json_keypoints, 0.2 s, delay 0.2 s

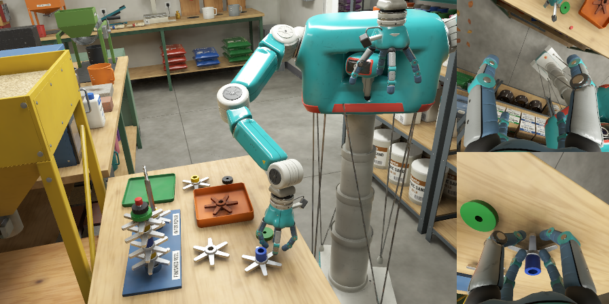R 546 -278 887, 13 -13 -98, 99 4 13, 34, tips 0 -23 123, 24 0 123, 0 24 123, -24 0 123. L 419 -18 1305, 0 0 -100, 0 -100 0, 126, tips 0 73 123, 73 0 123, 0 -73 123, -73 0 123. Base. Camera 1358 -209 1597, -87 -19 -46, -17 98 -8
{"right": {"points": [530.2, -262.3, 1005.4, 518.9, -278.8, 884.0, 572.7, -276.5, 890.8], "thumb": [0.0, -23.5, 123.3], "index": [23.6, 0.0, 123.1], "middle": [0.0, 24.2, 123.4], "ring": [-24.2, 0.0, 123.3]}, "left": {"points": [419.1, -18.0, 1424.9, 418.8, -91.1, 1304.9, 418.8, 55.0, 1304.9], "thumb": [0.0, 72.7, 123.1], "index": [72.8, 0.0, 123.1], "middle": [0.0, -72.8, 123.1], "ring": [-72.8, 0.0, 123.1]}, "base": [0.0, 0.0, 0.000]}

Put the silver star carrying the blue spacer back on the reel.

{"right": {"points": [531.6, -263.8, 991.8, 520.5, -280.3, 870.5, 573.9, -277.7, 877.2], "index": [23.7, 0.0, 123.1], "middle": [0.0, 23.8, 123.3], "ring": [-24.6, 0.0, 123.2]}, "left": {"points": [419.0, -18.0, 1425.0, 418.6, -91.1, 1305.0, 418.6, 55.0, 1304.9]}, "base": [0.1, 0.0, 0.000]}
